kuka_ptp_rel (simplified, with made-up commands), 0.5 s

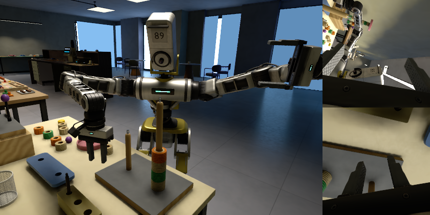R joints 105 37 -106 86 -77 85 57, 501 -194 155, -1 0 -100, -18 -98 0, 40. L joints -55 129 52 37 26 109 -160, 480 343 499, -1 -100 2, 14 2 99, 110. Torso joints 275. Base. Camera 1105 89 533, -96 -9 -28, -10 99 2

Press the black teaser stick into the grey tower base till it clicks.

R: PTP_REL {A1 -3.88, A2 0.75, A3 -0.56, A4 -15.05, A5 -0.83, A6 -0.17, A7 -13.54}
